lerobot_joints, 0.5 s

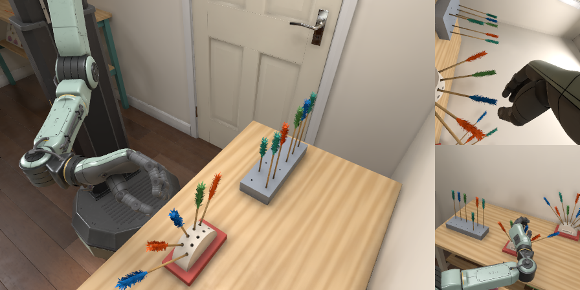R joints 42 16 74 -86 74 31, 673 -214 995, 96 0 -28, 14 88 46, 23, tips 20 35 149, 27 77 149, 5 77 150, -17 78 146. Torso joints 724. Base. Camera 1019 -400 1492, -50 54 -68, 73 68 1
{"j1.pos": 42.5, "j2.pos": 16.0, "j3.pos": 73.7, "j4.pos": -86.5, "j5.pos": 74.2, "j6.pos": 31.4, "grip.pos": 20, "thumb_x.pos": 19.6, "thumb_y.pos": 35.1, "thumb_z.pos": 148.7, "index_x.pos": 27.1, "index_y.pos": 77.4, "index_z.pos": 149.5, "middle_x.pos": 5.3, "middle_y.pos": 77.1, "middle_z.pos": 149.6, "ring_x.pos": -16.6, "ring_y.pos": 78.0, "ring_z.pos": 145.9, "t1.pos": 723.9, "forward.pos": 0.0, "left.pos": 0.0, "turn_left.pos": 0.0}

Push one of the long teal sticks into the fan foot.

{"j1.pos": 33.6, "j2.pos": 11.8, "j3.pos": 79.9, "j4.pos": -87.6, "j5.pos": 79.8, "j6.pos": 21.3, "grip.pos": 20, "thumb_x.pos": 19.4, "thumb_y.pos": 35.2, "thumb_z.pos": 148.7, "index_x.pos": 27.1, "index_y.pos": 78.2, "index_z.pos": 149.8, "middle_x.pos": 5.3, "middle_y.pos": 77.3, "middle_z.pos": 149.6, "ring_x.pos": -16.6, "ring_y.pos": 78.1, "ring_z.pos": 145.9, "t1.pos": 724.0, "forward.pos": 0.1, "left.pos": 0.0, "turn_left.pos": 0.0}
